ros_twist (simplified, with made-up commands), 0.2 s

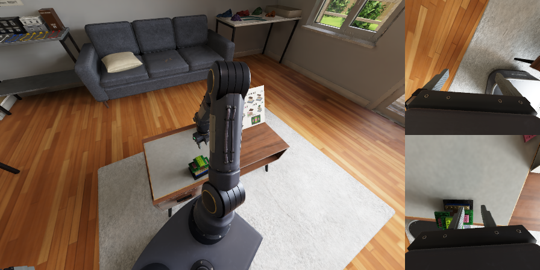R 334 -417 575, 0 0 -100, -23 -97 0, 38. L 421 437 597, 0 0 -100, 0 -100 0, 110. Base. Head -49 50. Camera 23 -57 1244, 42 -48 -77, -75 -66 0

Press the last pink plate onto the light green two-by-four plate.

right_twist: {linear: {x: 0.131, y: -0.228, z: 0.000}, angular: {x: 0.01, y: 0.01, z: 0.40}}
right_gripper: {position: 0.038}
left_twist: {linear: {x: 0.000, y: 0.000, z: 0.000}, angular: {x: 0.00, y: 0.00, z: 0.00}}
left_gripper: {position: 0.110}
cmd_vel: {linear: {x: 0.000, y: 0.000}, angular: {z: 0.00}}
head: {pan: 0.00, tilt: 0.00}
